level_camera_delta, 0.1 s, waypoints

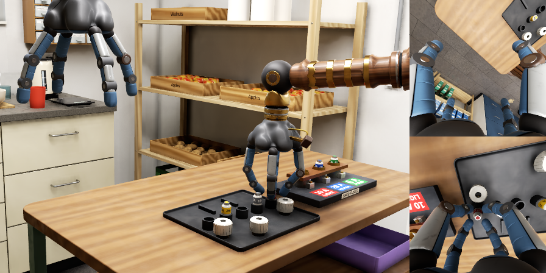R 184 379 1181, 1 100 0, -98 1 19, 36, tips 0 -28 179, 27 0 179, 0 28 179, -29 0 180. L -230 114 920, 0 100 0, 76 0 65, 195, tips 0 110 179, 110 0 179, 0 -110 179, -110 0 179. Base. Camera 1283, 1 21 98, 100 -3 0

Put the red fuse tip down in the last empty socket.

R499502501500499500493t500504499i496500499m500496499r504500499 L501500501500500500500 B500500500
